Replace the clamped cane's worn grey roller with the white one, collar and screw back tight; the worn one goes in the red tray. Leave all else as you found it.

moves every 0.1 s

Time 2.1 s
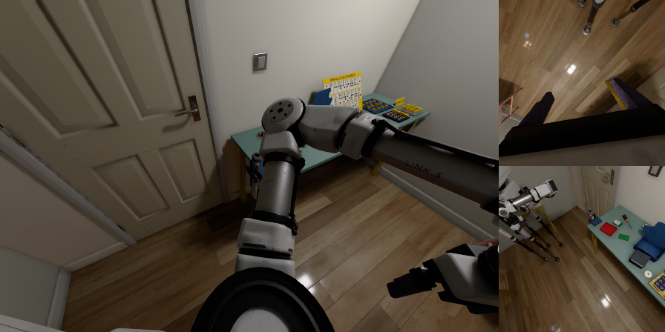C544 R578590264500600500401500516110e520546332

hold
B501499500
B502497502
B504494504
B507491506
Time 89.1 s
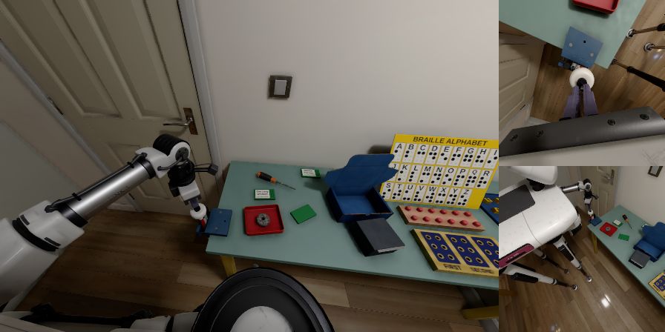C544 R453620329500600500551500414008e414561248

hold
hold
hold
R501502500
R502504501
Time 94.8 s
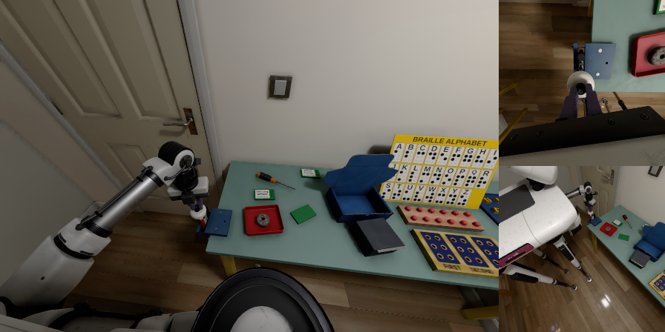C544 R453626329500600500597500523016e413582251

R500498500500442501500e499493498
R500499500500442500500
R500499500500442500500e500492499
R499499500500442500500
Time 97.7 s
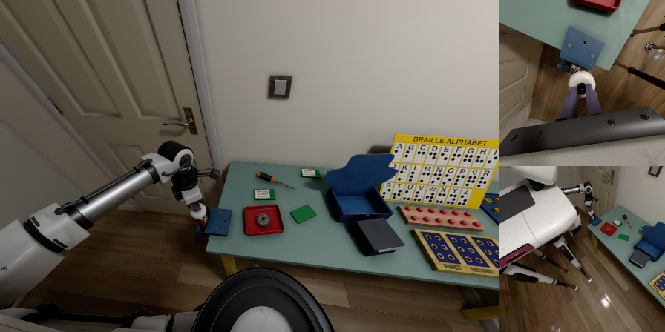C544 R453625329500600500551500414016e414562249

R499500500500502500500
R499500499500504500500
R499500499500508500500
R499500499500526500500
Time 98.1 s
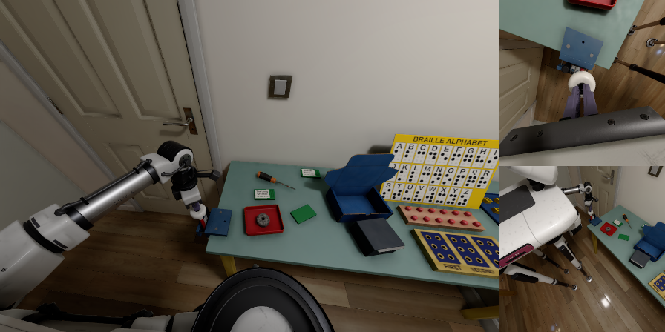C544 R453625329500600500545500411008e414563249

R499500500500545500500e499509502
R499500500500556500500
R499500500500557500500e499508501
R499500500500558500500
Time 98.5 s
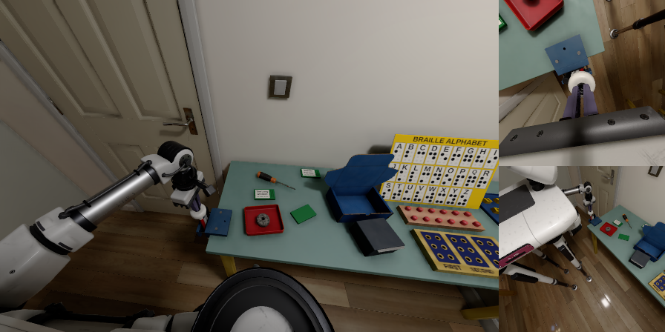C544 R453625329500600500468500405008e413567249

R499500500500558500500
R499500501500558500500e498509499
R499500501501558499500
R500501501501558499500e500508501
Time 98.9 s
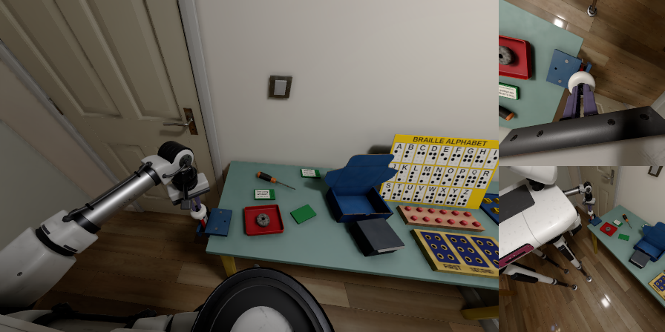C544 R453625328500600499409500459008e413571249

R500501501501558499500
R500501502501558499500
R500501502500558499500e499508500
R501501502500558499500
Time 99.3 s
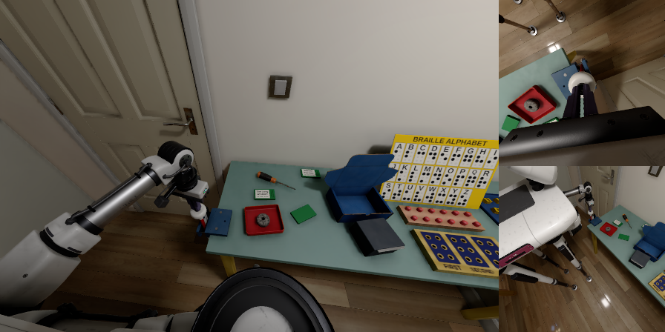C544 R453625328499600500408499538008e413574250

R501501502500558499500
R501501501500558499500e500506501
R502501501500558498500
R502501501500558498500
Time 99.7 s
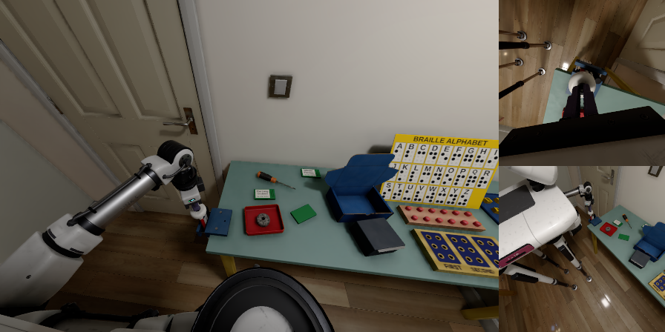C544 R453625329499600500465500594008e413576250

R502501501500558498500e500507501
R502501501500558499500
R502501500500558499500
R502501500500558499500e500506500
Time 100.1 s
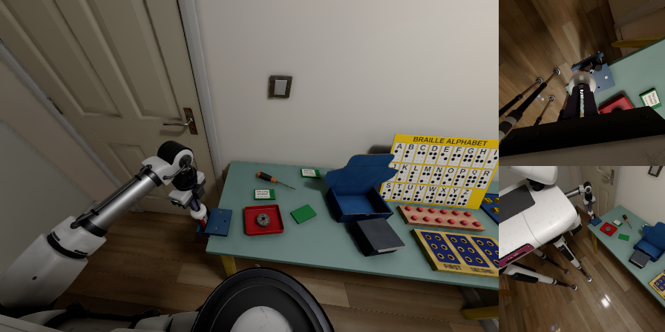C544 R452625329499600500544500590008e413579250

R502501500499558499500
R502501500499558499500
R502501499499558499500e500507501
R502501499499558499500
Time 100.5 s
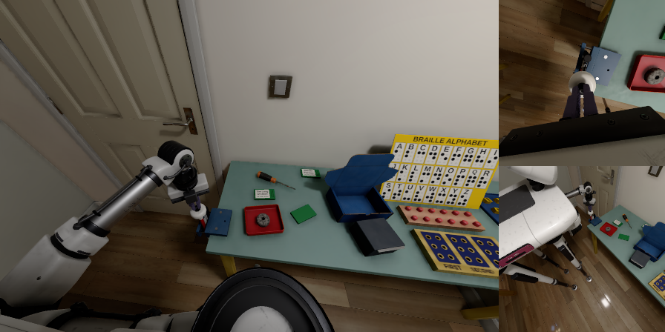C544 R453625329499600501596501530008e413581251

R502501499499554499500e500503501
R501501499499535499500
R501501499499515499500
hold
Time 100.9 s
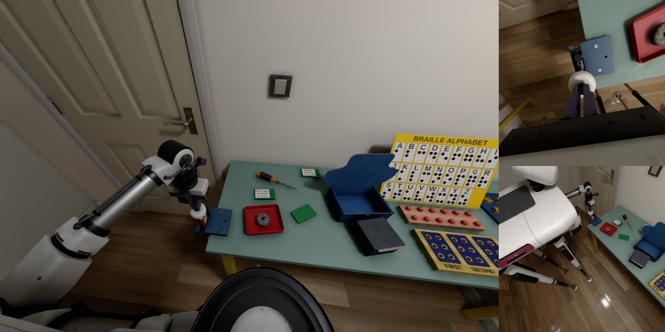C544 R453625329499600501599501488008e413581251

hold
R501501499499499499510
R501501499499497499508
R501501499500496499500
R501501499500491499500
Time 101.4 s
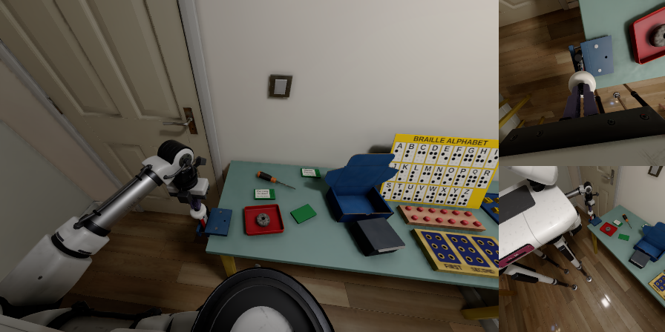C544 R453625329499600500600501491012e413582251

R500500499500474499500e501497500
R500499500499455500500
R500499500499445500500e500493501
R500500500500442500500
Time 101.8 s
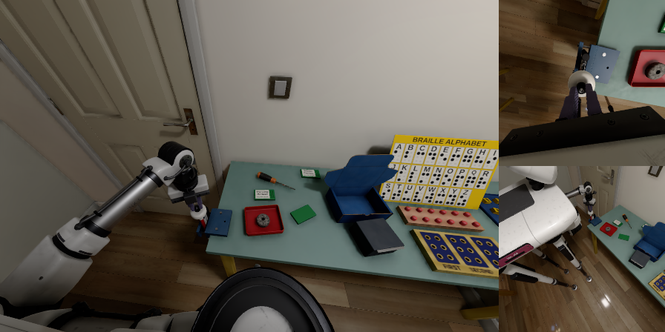C544 R453626329500600500591500542016e413581251

R500499500500442501500e499492498
R500498500500442501500
R500499500500442500500
R500499500500442500500e500495499
